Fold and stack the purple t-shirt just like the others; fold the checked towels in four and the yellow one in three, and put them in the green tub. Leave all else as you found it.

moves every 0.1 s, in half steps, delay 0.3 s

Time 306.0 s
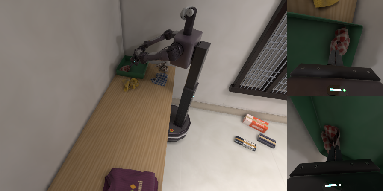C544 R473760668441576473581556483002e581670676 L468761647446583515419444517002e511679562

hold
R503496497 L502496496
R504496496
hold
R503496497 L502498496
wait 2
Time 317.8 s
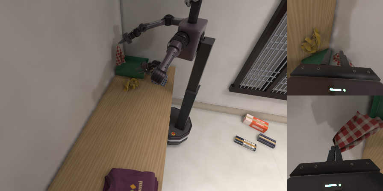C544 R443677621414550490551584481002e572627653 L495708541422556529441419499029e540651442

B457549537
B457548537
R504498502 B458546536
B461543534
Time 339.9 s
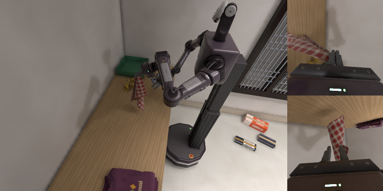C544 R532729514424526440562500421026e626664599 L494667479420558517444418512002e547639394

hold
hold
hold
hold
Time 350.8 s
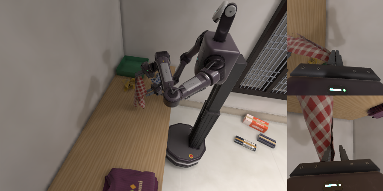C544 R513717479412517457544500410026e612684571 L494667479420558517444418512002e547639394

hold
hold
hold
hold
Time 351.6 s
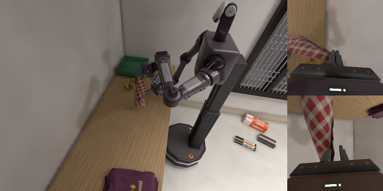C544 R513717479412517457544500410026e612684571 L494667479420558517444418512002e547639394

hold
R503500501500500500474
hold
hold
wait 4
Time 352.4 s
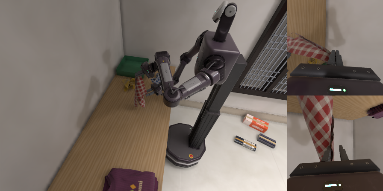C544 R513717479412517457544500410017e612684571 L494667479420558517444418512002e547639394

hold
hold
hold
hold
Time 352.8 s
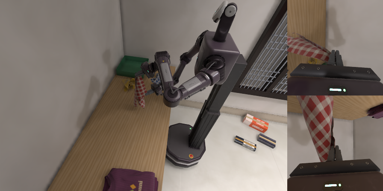C544 R513717479412517457544500410002e612684571 L494667479420558517444418512002e547639394

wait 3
R504496505502500499500 L504498500e499490498
R507492512508498499500 L505500498e499482498
R514486522514496496500 L508502494497500499500e498472495
R519482533519496494500 L509504492497498497500e495466498
R519478540525496493500 L511504491496498495500e494464496
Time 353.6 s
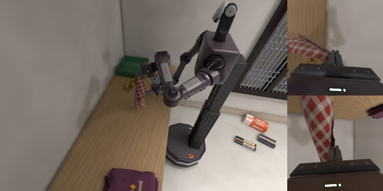C544 R513717480412518457544501410002e612683573 L494667478420558517444418512002e547637394

R521476543530494493500 L512506488495498493500e494460496
R521472543529494492500 L513506485495498493500e496458495
R520472541529494492500 L515508485495498493500e497462499
R519472538529494492500 L515508485495498493500e498466501
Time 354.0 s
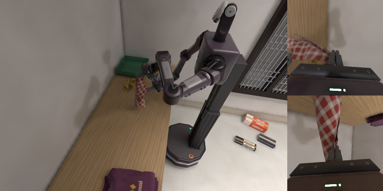C544 R517713487414530458548514413002e613676584 L495668476421560515441420513002e546628393

R516472537529494492500 L515508485496498495500e499468498
R515470535529494492500 L516508486496498495500e498470501
R517470534531494491500 L516508486495498493500e499472503
R516468532532494493500 L518508486495500493500e500472500
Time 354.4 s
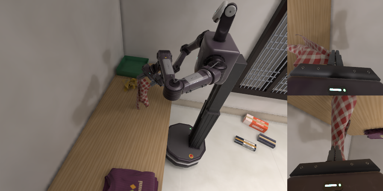C544 R521707496419544462553529420002e613668593 L498670473424564511437424515002e546620392

R515470530529492492500 L520508485496500495500e502474499
R515470529529494492500 L520508485495498493500e503474501
R512466527531494491500 L520506485495498493500e501470506
R512470527531494491500e460502483 L520508487496498495500e500472509
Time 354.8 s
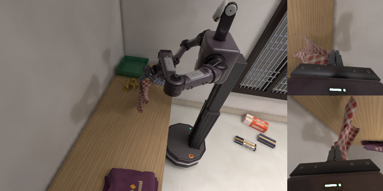C544 R524700504424557470559543432002e612661598 L501673470427568508434427517002e546614392

R510470528531494491500e441498475 L521508489496498495500e499474512
R509470526531494491500e426490465 L523508492495498493500e497474514
R509472525528494490500e414472463 L524508494495498493500e496474517
R506476515523494492500e412426484 L520506496496498495500e495478513
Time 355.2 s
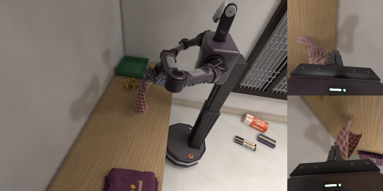C544 R526693510428567481565554446002e604660596 L505675467430571505431430519002e546607393

R506484513519498494500e422386501 L516504497497500497500e498484510
R506486515516498493500e440380502 L514502496497500497500e499486507
R508486514516498493500e456390495 L516502497e501490508
R509480516521496493500e457380482 L523504497498498496500e499484512
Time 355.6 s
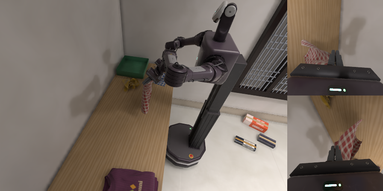C544 R527687515432573491570560460002e587645592 L509676465432574501428434520002e546602397

R507474521527494492500e463368470 L526506495496498495500e498476516
R507474521527494492500e474384466 L524506496495498493500e497484519
R505476517524496494500e485410465 L523506497496498495500e496486517
R504482514517498495500e491442474 L518504496e501484513
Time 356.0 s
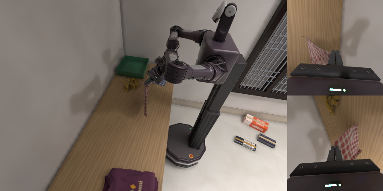C544 R528684519436577501573561471002e578618589 L512678465434575500426436521002e546598399

R504488509509500496500e495468485 L513502499499500498500e503486507
R503494503504498498500e499486494 Le502492504
hold
L503498501
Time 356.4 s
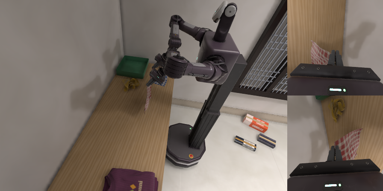C544 R529680523440579512577562483002e575603583 L516679464436577497424438522002e546594402

R503498501
hold
hold
hold
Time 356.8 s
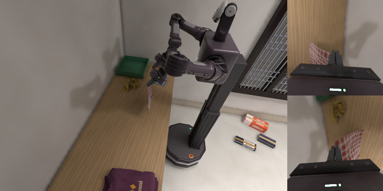C544 R529680523440579512577561484002e576602583 L516679464437577497424439522002e546594402

R504498498
R503498497
hold
hold
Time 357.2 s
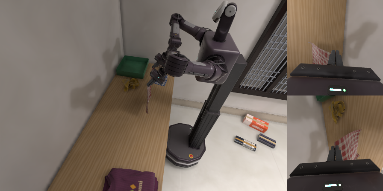C544 R529679523440579512577561484002e576602583 L516679464437577497424439522002e546594402

hold
hold
hold
hold
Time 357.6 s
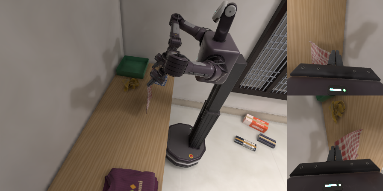C544 R529679523440579512577561484002e575602583 L516679464437577497424439522002e546594402

hold
hold
hold
hold
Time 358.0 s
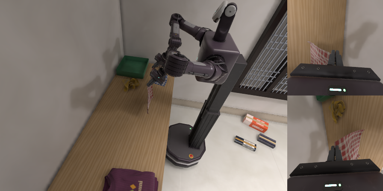C544 R529679523440579512577561484002e575602583 L516679464437577497424439522002e546594402

hold
hold
hold
hold
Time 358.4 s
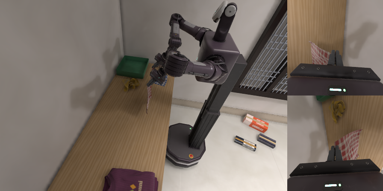C544 R529679523440579512577561484002e575602583 L516679464437577497424439522002e546594402

hold
hold
hold
hold
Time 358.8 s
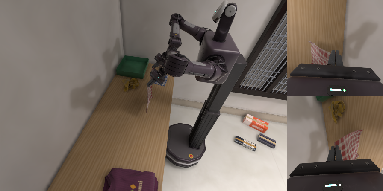C544 R529679523440579512577561484002e575602583 L516679464437577497424439522002e546594402

hold
R509506500 L507504497
R513514501e498492495 L513512494e502492505
R519524503e496490491 L516526491e502488514
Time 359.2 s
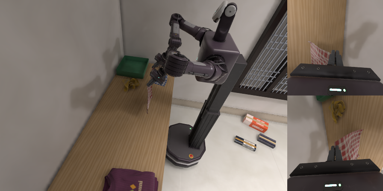C544 R529679523440579512577561484002e575602583 L516679464437577497424439522002e546594402

R522534506e496514500 L519536488e498492516
R514546507e493534503 L511544491e495498518
R501552506499500498500e493538503 L499550498499500498500e488514516
R484552507501500497500 L482552504498500496500
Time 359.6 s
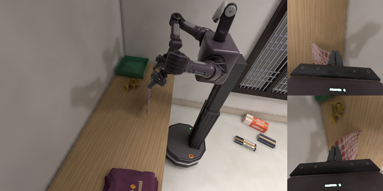C544 R532685523440579512577562484002e575602582 L519685462437577497424439522002e546592405

R468550507500500496500 L467550506498500496500e487544495
R460548509 L459546507
R456544510499500498500 L458544508501500497500
R458542510499500498500 L460542509500500496500e491550489
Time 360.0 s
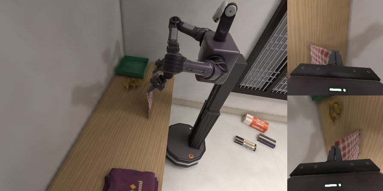C544 R528697525442580512578560484002e573610583 L515696462438578496423440522002e543598407

R461542511498500496500 L462542508e492550491
R461542511 L459544507499500498500
R458542510499500498500 L458542508498500496500
R456540510498500496500 L458540510
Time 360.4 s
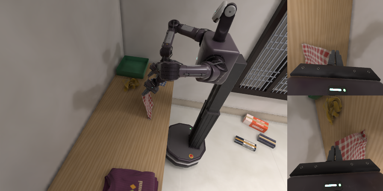C544 R518707527443582512580558483002e573616583 L506706464440580496421442522002e541607406

R457540512e489516485 L458540510500500496500e491534510
R458540510499498498500 L458538508
R458538508499498498500 L458538508501500497500
R456538510500500496500 L458538508501500497500
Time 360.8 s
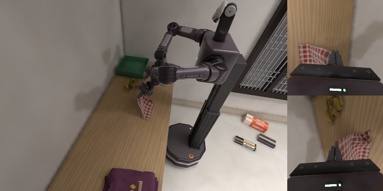C544 R509717529445583512581556482002e572620582 L496716466442582495420445522002e539614409

R456538510500500496500 L456538510498500496500e493538525
R456538510498500496500 L456540510498500496500e495548519
R456540510 L458540508500500496500e499544527
R458538510499500498500 L458538508e497532532
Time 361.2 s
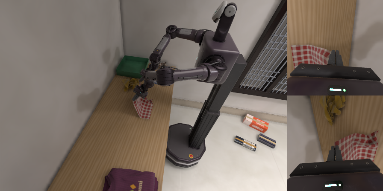C544 R499726531448585511583553483002e569625577 L486725468444583494418447522002e538620414

R458536510501500497500 L456534510499500498500
R463532510498500496500 L462532508499500498500
R468526507 L467526506501500497500
R478518505 L480518504
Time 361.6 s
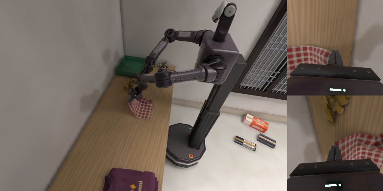C544 R489735533450586511584551483002e567631571 L475735471447584494417449522002e537628420

R489510505502500499500 L490510502
R497502503
L502498499
hold
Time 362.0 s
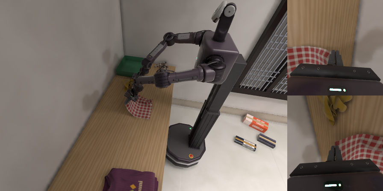C544 R483740534451586510585550482002e566635566 L470740472448585494416450522002e538633425

hold
L502498499
hold
hold
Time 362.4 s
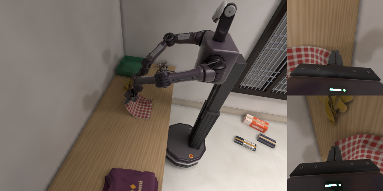C544 R483740534451586510585550482002e565635566 L470740472448585494416450522002e538633425

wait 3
R498498501 L500498500
R495498502501500502500 L494498501499500503500
R488498503501500506500 L487498501500500504500
R481496506501500508500 L482496504501502508500
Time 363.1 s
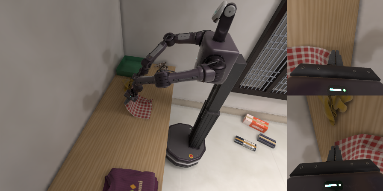C544 R482740534451586510585550482002e565635565 L469740472448585494416450522002e538633425

R475496507502500510500 L474496505502502510500
R471496508503500512500e495508478 L470496507503500512500
R473496508503500512500 L472496506503500512500
R478494505502500510500 L478496505502502510500
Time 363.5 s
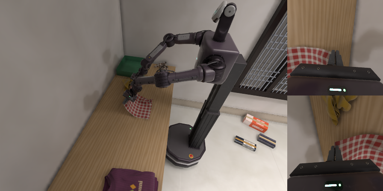C544 R478740535446584511582555483002e565637564 L465739473443582495419445522002e538634426

R489498505501500506500 L487496501501502506500
R493498505502500504500 L494496501500500504500e504518505
R499498503
R502496499501500502500
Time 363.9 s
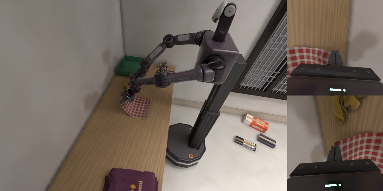C544 R472739536441579512578561483002e565638562 L459739474437578497423440522002e538636428

hold
R503498501
hold
hold
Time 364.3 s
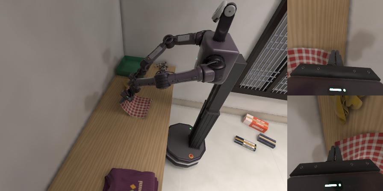C544 R471739536440579513577562484002e565638561 L459739474437577497424439522002e538637427

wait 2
R501498502501500502500 L500498500501500502500
R497498503 L494498501502500504500
R489500505501500506500 L488500503501500506500
R480500504502500510500 L482500504501502508500
R476500506503500512500 L476500506503502512500
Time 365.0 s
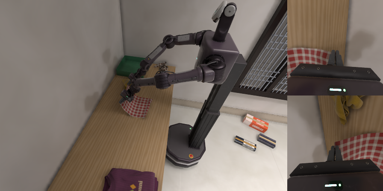C544 R471739537439578513577562484002e565638561 L458739474436577497425438521002e538637428

R473498508504500514500 L472500506502502514500
R473500508502500514500 L472500506502502514500
R473500508502500514500e504536474 L472500506502500514500
R475500509503500512500e506536473 L475498507503500512500
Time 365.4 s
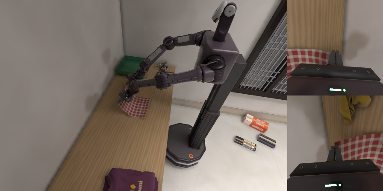C544 R465740538433573514571569485002e565641558 L452740476430571499430432521002e539640431

R481500506502500510500 L480498504502502510500e512532517
R488498503501500508500 L487498501501502508500
R494496501502500505500 L497498497
L499496498
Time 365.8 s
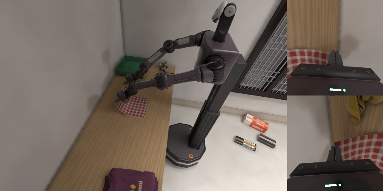C544 R459741539427566515565575486002e566647554 L445740477424565501437425521002e541645434

L502496499501500502500
hold
hold
hold
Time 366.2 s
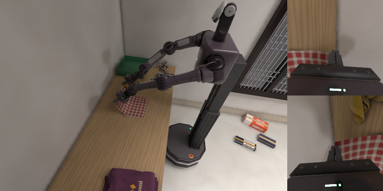C544 R457741539425565516563576487002e566648552 L444740477423563501438424520002e541647434

hold
R505494502
R506494504
hold
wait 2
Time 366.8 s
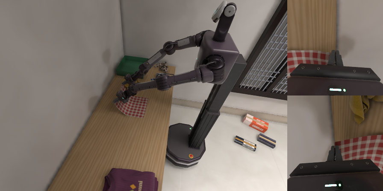C544 R457741539425565516563576487002e566648553 L444741477422563501438424520002e542647434

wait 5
R511496500 L512496497499500498500
R521496497499500498500 L520496496498500496500
R533496496497500493500 L530496493498498495500
R544498496498500490500 L543498494498498490500
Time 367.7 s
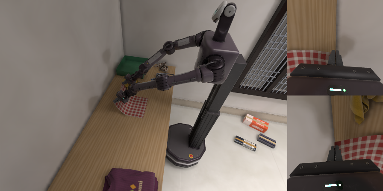C544 R457741540425565516563576487002e566647554 L444741477423563501438424520002e541646434

R554498494499500487500 L555500491499498487500
R560500493497500484500 L559500490498498486500
R558498492497500484500 L557498490496500486500
R555502491497500488500e503488516 L555500491497500488500e496488486
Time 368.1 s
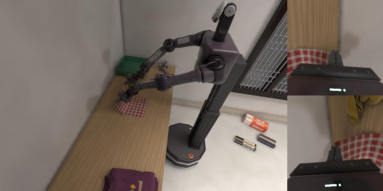C544 R465741538429569515568572486002e566643562 L452741476427568499433428521002e540643427

R551508493 L551508491
R548518494 L546518491
R545528493 L545530493
R543536494501502502500 L542536492501500502500
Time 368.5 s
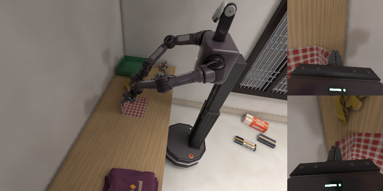C544 R477741536436576513574565484002e568640568 L464741474433574498427435522002e539640422

R541542493 L542542492
R541546495501500502500 L542546492501500502500
R541546495e503526488 L541544493
R541546493502500504500e509532492 L541544493499500503500e508524514
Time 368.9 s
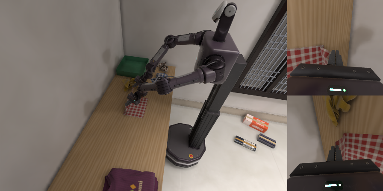C544 R486748535436576513574566484002e570644570 L473748472433574498427435521002e541644420

R541540493e516538497 L541542493500500504500
R541538495502500504500e517534499 L541538493e512528501
R541536495e516534497 L542536492502502504500e516534493
R542536492502500504500e521536497 L541534493
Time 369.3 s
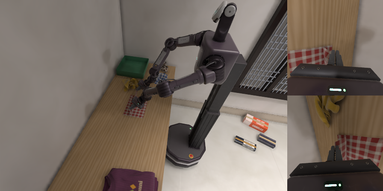C544 R495759533435574514573567484002e572650569 L482759471432573498428433521002e543649421

R541536493502500504500 L541536493502500504500
R541536495500500504500 L541536493500500504500e520536500
R541536493500500504500e521536493 L541536493500500504500e522536499
R540536491502500504500e522538490 L540534491502500504500e518530505
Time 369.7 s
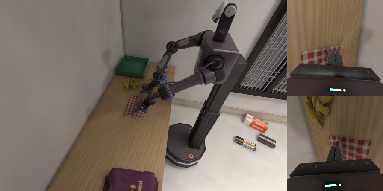C544 R504767532433573515571569485002e576657569 L491767470430571499430432521002e546655420

R537532495502500504500e521532489 L537530495502502504500e518528505
R530524493e520528491 L530526493e520528502
R523518497501500502500e514522492 L522518495501500502500e516522502
R513512499 L514510498
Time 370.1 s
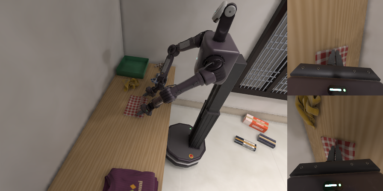C544 R512776530431571515569571485002e580665567 L499775468428569499432429521002e550662420

R506504499501500502500 L506504499
L502500499
hold
hold
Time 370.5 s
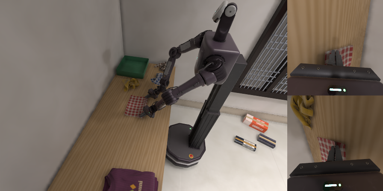C544 R516779530430570515568572486002e583667566 L503779467427568500433429521002e552665420

L502498499
hold
R500500500
hold
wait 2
